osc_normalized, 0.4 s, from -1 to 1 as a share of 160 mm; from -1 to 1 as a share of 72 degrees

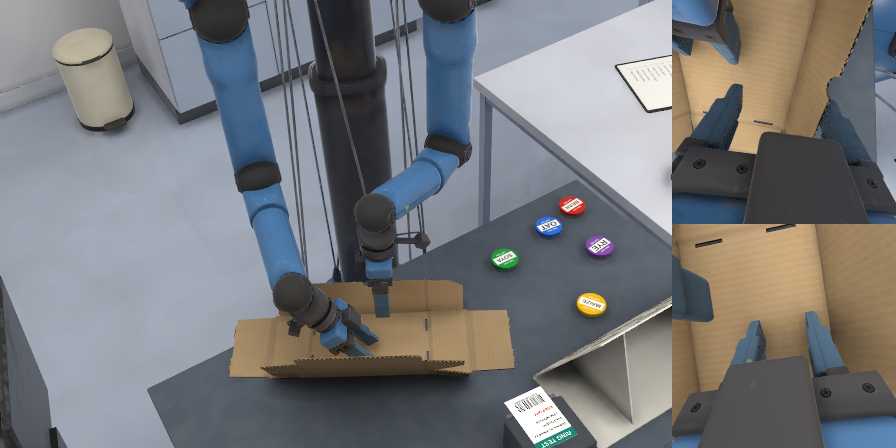R 458 20 21, 2 59 -81, 100 -2 1, 45. L 364 52 77, 4 0 -100, -100 2 -4, 83. Base. Camera 1525 112 1412, -72 -8 -69, -1 99 -11

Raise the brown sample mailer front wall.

[0.000, 0.000, 0.000, 0.000, 0.000, 0.000, 0.04, 0.281, 0.064, -0.082, 0.000, -0.002, 0.000, -0.21, 0.000, 0.000, 0.000]
